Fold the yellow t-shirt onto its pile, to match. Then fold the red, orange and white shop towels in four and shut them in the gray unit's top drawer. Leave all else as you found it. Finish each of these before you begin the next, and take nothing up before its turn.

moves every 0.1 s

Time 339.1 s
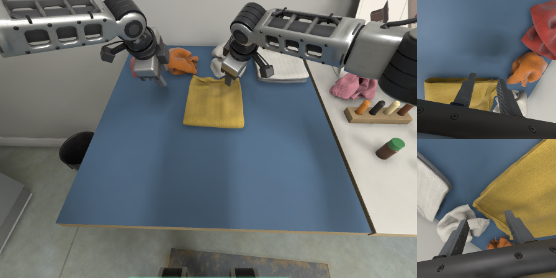C555 R522598382500590544440535428070e573537307 L469592371511592538501462592040e412527302 E500555

R495499491496514505500 L482493481496500500500e481491490
R496500491497514506506 L482494480496500500500
R494502491497514506500 L482497476496500500500
R493505492497514505506 L483499471496500500500
R490507493497514505500e490501502 L483500469496500500500
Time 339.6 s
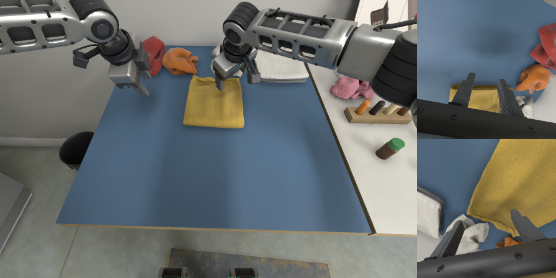C555 R519599377501592539420524444082e571538307 L459589358511594532501468595040e401524295 E500555

R490507493498514505505 L483500469496500500503
R491506493498514505500 L483501469496500500500
R491507492497514505506 L483501469496500500500
R490507493497514505500 L483500469497500500500
R490507493498514505506e495503499 L483500469497500500500e481495478
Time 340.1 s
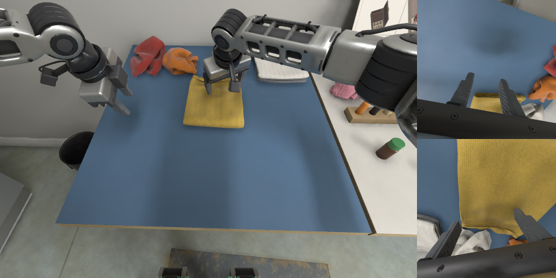C555 R513602374502594534407514467099e566540308 L450589342511596526501474596043e390524284 E500555

R490507492498514505500e494505499 L483500468496500501500
R491506492498514505505 L483500468496500501500
R491506493497514505500 L482500468496500500500
R490506493497514505506 L482501469496500500500
R489507492498514505500 L483500469496500500500
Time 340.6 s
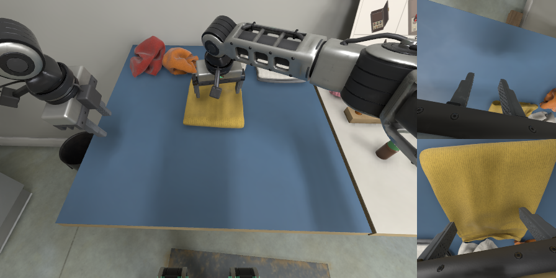C555 R508606369502596529400504492110e562542307 L441589325511597520501480598043e380523271 E500555

R491508493498513505500 L485500471496500500500
R494508496499508504500 L490500482
R498509499 L496500493
R500511500
R501510500
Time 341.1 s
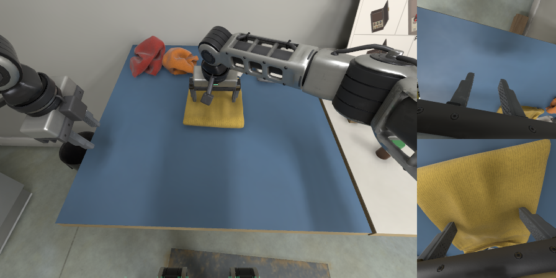C555 R506611368500596528400500502110e560546306 L437589318511598517501483598043e377523263 E500555

R500508500
R500507500
R500506500
R500505500
hold
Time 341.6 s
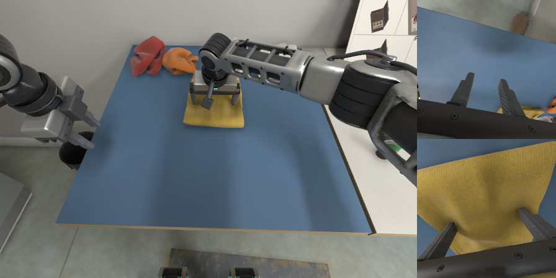C555 R506614368500596528400500501110e560547306 L437589318511598517501483598043e377523263 E500555

hold
hold
hold
R500502501
hold
R500502500
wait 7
R500502495498500500500
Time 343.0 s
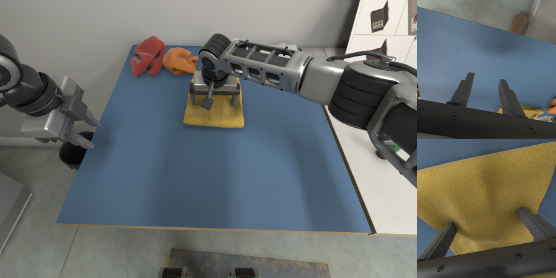C555 R506614368500596528400500501110e559548306 L437589318511598517501483598043e377523263 E500555

R500502489496500500500
R500502485495500499500
R500502485495500499500
R500502485494500500500
R500502485494500500500e504499500
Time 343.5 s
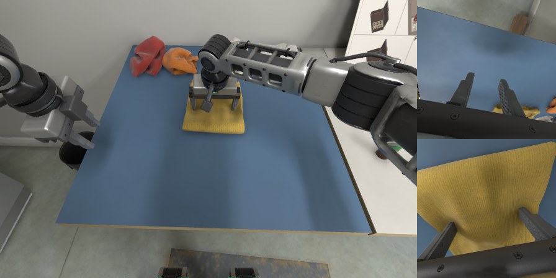C555 R506614362500598520400500502110e561548306 L437589318511598517501483598043e377523263 E500555

R500503485495500500500e504498500
R500502485495500500500
R500502485494500500500
R500502485494500500500
R500502485495500500500
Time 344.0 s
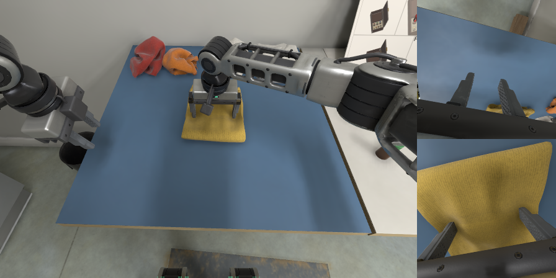C555 R506614354500599511400500502110e563548305 L437590318511598517501483598043e377523263 E500555

R500502486495500500500
R500502491
R500502496
hold
hold
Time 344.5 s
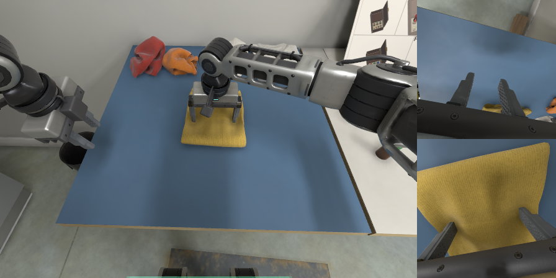C555 R506614351500600508400500502110e564549305 L437590318511598517501483598043e377523263 E500555

R504502494499493499500
R507502490498486498500
R509503489498483498500
R510502489498482499500
R510502489498482499500
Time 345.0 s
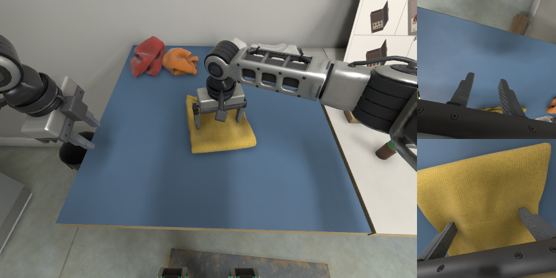C555 R510614346499600505403501477110e569549305 L437590318511598517501483598043e377523263 E500555

R510502489498482499500
R510502490498482499500
R510503490498482498500
R510502490498483498500
R510502490498482499500
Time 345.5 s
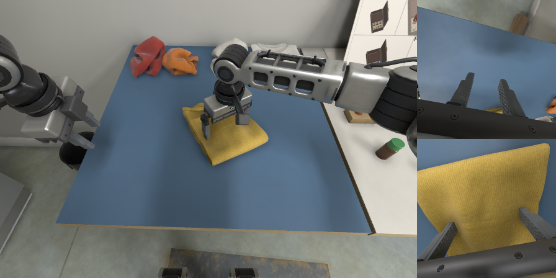C555 R514614342500600502415501448110e575548304 L437590318511598517501483598043e377523263 E500555

R510502491498482499500e510496499
R510502491498482499500e510495499
R510502491499482499500
R510502491499482500500
R510502492499483500500
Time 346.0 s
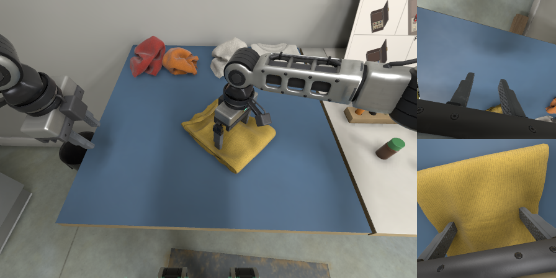C555 R519614337499600500436500423110e580546302 L437589318511598517501483598043e377523263 E500555

R510502492500483499500
R510502492500482499500
R509502492500483499500
R506502495500489500500
hold
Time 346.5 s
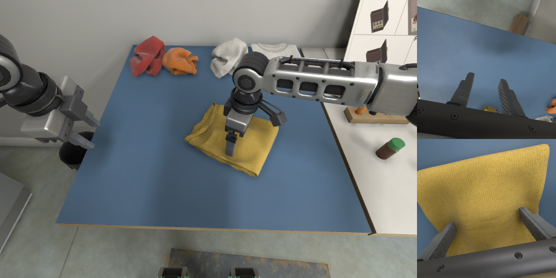C555 R522614334499600501457500410110e585546301 L437589318511598517501483598043e377523263 E500555

hold
hold
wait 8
R504502497500493499500
R508502494500485499500
R510502493500482500500
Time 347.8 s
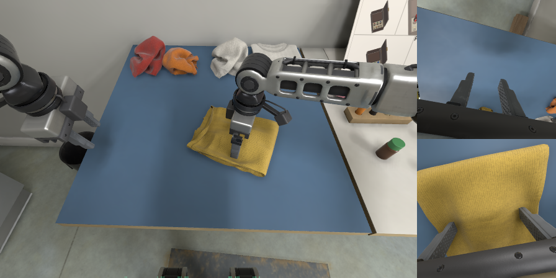C555 R524614333500600500469500405110e587545300 L437589318511598517501483598043e377523263 E500555

R510502493500482500500
R510502493500482500500
R510502493500482499500e509494497
R510502494500483499500
R510502494500482500500
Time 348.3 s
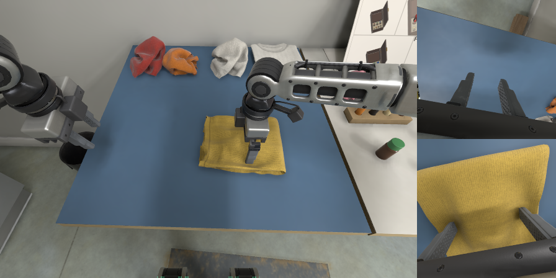C555 R529615330500600501500501400110e592543299 L437590318511598517501483598043e377523263 E500555

R510502494499482500500
R510502494500482500500
R509502495500482500500
R510502495500482499500
R510502495500482499500
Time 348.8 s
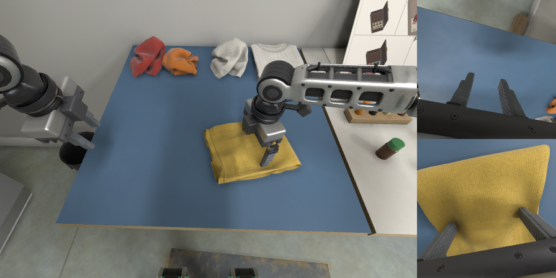C555 R534615327500600500532500405110e596542296 L437590318511598517501483598043e377523263 E500555

R510502495500483500500
R510502495500483500500
R510502495500482500500
R510502496500482500500
R510502496500482500500
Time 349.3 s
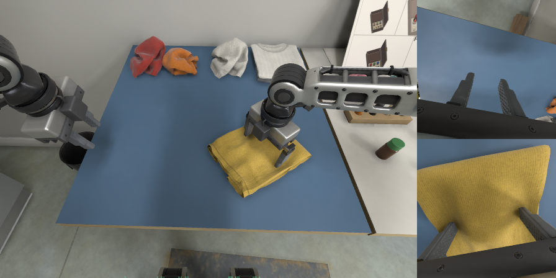C555 R539615325500600500560500420110e600541294 L437590318511598517501483598043e377523263 E500555

R510502497500482500500
R509501497500482500500
R510502497500482500500e506494497
R510502497500482500500
R510501497500482500500
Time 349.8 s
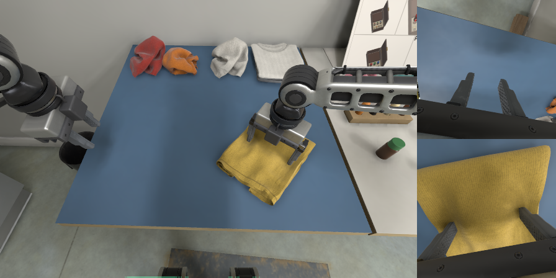C555 R543614324500600500582500443110e604538292 L437589318511598517501483598043e377523263 E500555

R510502497500482500500
R510502498500482500500
R510502498500482500500
R510502498500482500500
R509502498500482500500
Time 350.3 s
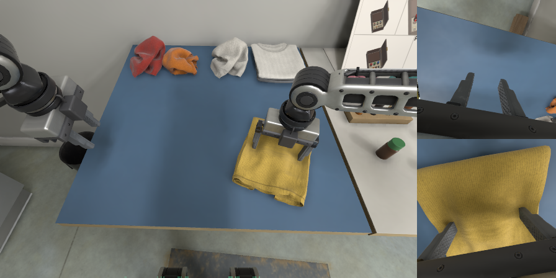C555 R548614323500600500596500471110e607536289 L437589318511598517501483598043e377523263 E500555

R509502499500483500500
R510502499500483500500
R510502499500482500500
R509500499500483500500
R506492499500489500500
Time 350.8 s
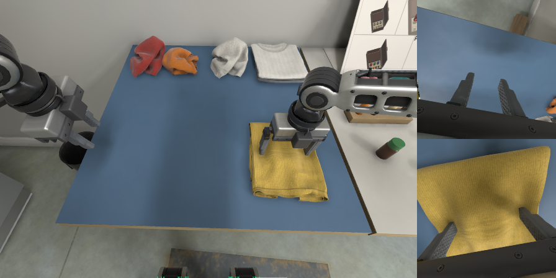C555 R553614322500600500600500501110e610535286 L437589318511598517501483598043e377523263 E500555

R503483500
R501477500
R500477500
R499486500
R500495501
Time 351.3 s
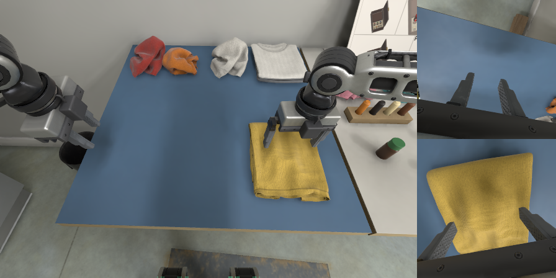C555 R553605322500600501600500502110e612531285 L437589318511598517501483598043e377523263 E500555

hold
R500500500
R499500499499501500496 L501500500
R495498499499507500500e498497503 L506501501499500500500
R490497500499513501492e495496506 L510501502499500500503
R487496500499516501500 L512501502498500500500
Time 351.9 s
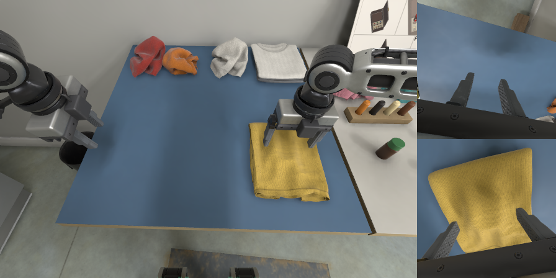C555 R551604322499600499600501493100e611530286 L439590319511598516501484599046e378523266 E500555

R487495500499517501496 L513501501
R487495500499517501500 L514501501498500500500
R487496500499517501495 L514501501
R487496500499516501500 L513501502498501500500
R487496500500516501496 L513501502498500500500
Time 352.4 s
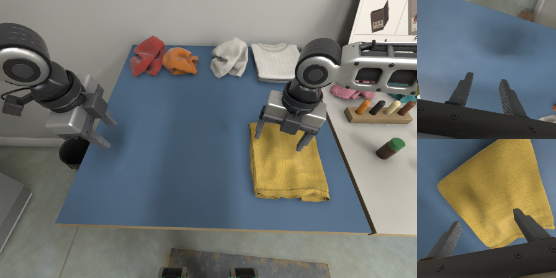C555 R544601322497600498593502462091e608531290 L446590319511599513502487599046e382523273 E500555

R487496499500517501500 L513501502498500500500
R487496499499517501495 L513501501498500500500
R487495500499516501500 L513500501
R487495500499516501495 L513501502498500500500
R487496499499517501500 L513501502
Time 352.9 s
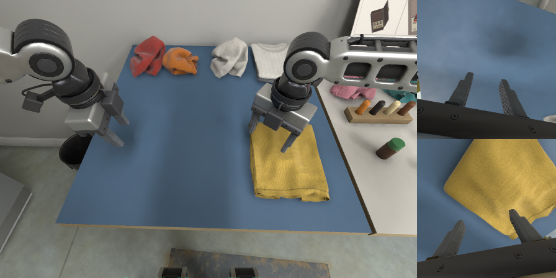C555 R537599322495600498577503436077e604531293 L453591320511599509502490600046e386523280 E500555

R488496499499517501496 L513501501498500500500e508497511
R488496500499517500500 L513501501498500500500e510497512
R487495500499516501495 L513501502e509498511
R487496500499516501500 L513501502498500500500
R487495500499516501495 L513500502498500500503
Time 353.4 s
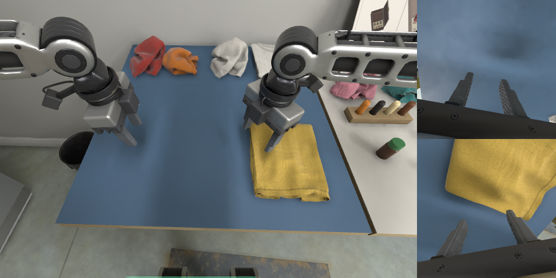C555 R530597322493600498554502416068e600532296 L460591321510599506502494600046e391522286 E500555

R487496500499517501500 L513501502498500500500
R487496500499517501496e491498506 L513501502
R487496500499517501500e491497506 L513501501498500500500
R487495500499517501495 L513501501
R487495500499516501500 L514501501498500500500
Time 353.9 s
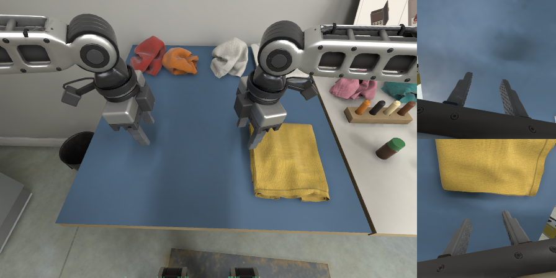C555 R523594322491600499525501403054e596531299 L467592322510599503502497600049e397523292 E500555

R488495500499516501496 L513501502
R488496500499517501500 L513500502498500500500
R488496500500516501500 L512500501
R492497500500510500500 L508500501
R497499500500503500500
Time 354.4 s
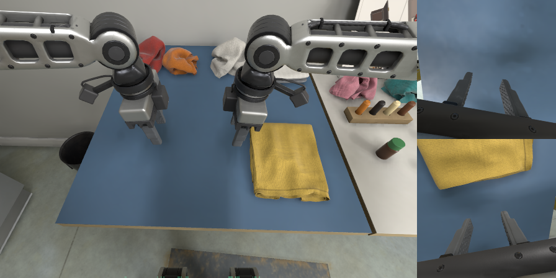C555 R517592321490599500498500400050e592532301 L473592323510599500502500600049e402524296 E500555

L500500500
hold
hold
B499500505
B498500513
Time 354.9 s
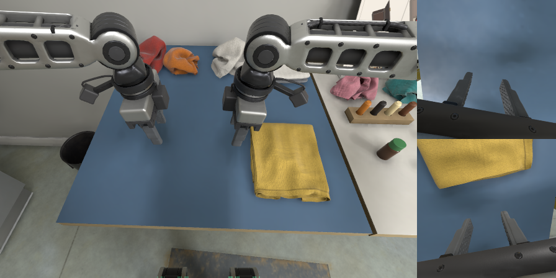C555 R517592322490599500498500400050e592532300 L473592323510599500502500600049e402524296 E500555

B496500523
B494500532
R499500500 B492500541
B490499550
L499500500 B489499557
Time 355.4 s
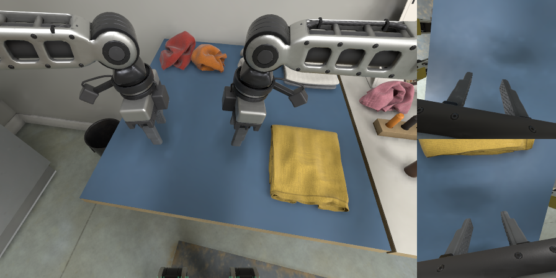C555 R517592322490599500498500400050e593532299 L474592323510599500502500600049e404524298 E500555

B488499564
B488500570
R499500500 B487499574
B486499578
L500500499 B485499581
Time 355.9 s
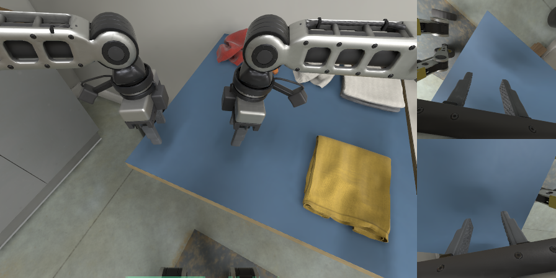C555 R517592322490599500498500400050e594532299 L473592323510599500502500600049e404524299 E500555

B484499583
B484499583
B485499582
B486499580
R500500500 B486499577
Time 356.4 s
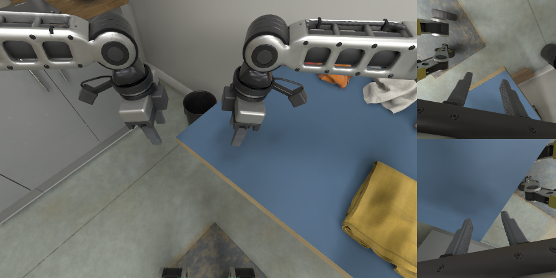C555 R517592322490599500498500400050e594532299 L473592322510599500502500600049e404524299 E500555

B486499573
B487499568
B489499562
B490499555
B491500547
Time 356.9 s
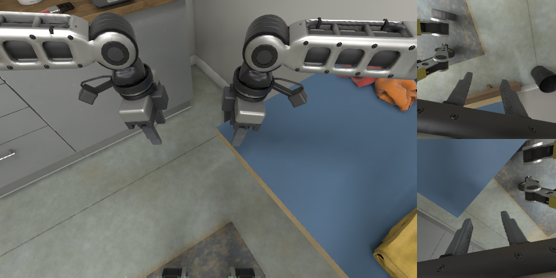C555 R517592322490599500498500400050e593532300 L473592322510599500502500600049e403524298 E500555

B493500539
R501500500 L501500501 B495500530
L501500501 B496500520
B498500511
L501500500 B496500503
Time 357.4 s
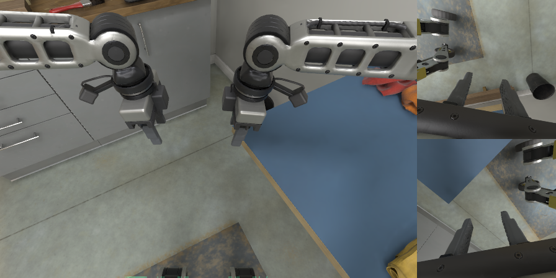C555 R517592322490599500498500400050e592532301 L473592323510599500502500600049e402524296 E500555

R501500500 B486500500
B471500499
L500498497500500500500 B456500500
B446500500
B441500500
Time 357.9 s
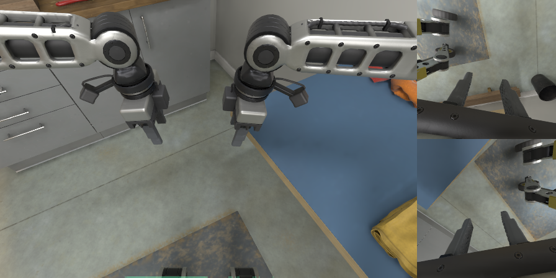C555 R517592322490599500498500400050e592532304 L474592323510599500502500600049e402524299 E500555

B442500500
B447500500
B456500500
B468500500
B483500500
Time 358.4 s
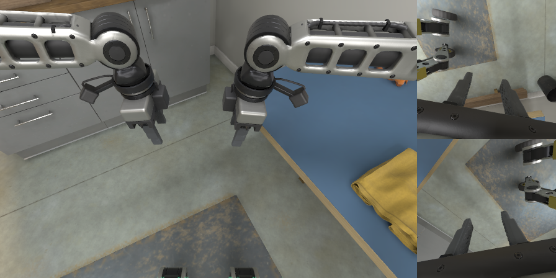C555 R517592322490599501498501400050e592532302 L474592323510599500502500600049e402524297 E500555

B496500497
B501500491
B499500481
B496500471
B494500462
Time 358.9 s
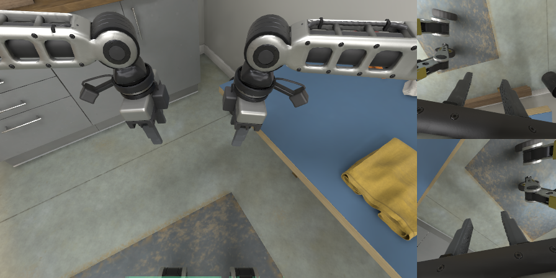C555 R517592322490599500498500400050e591532302 L474592323510599500502500600049e401524295 E500555

R501500500 B493500454
L501501501 B492500446
L501500500 B491500439
B491501433
B490501428
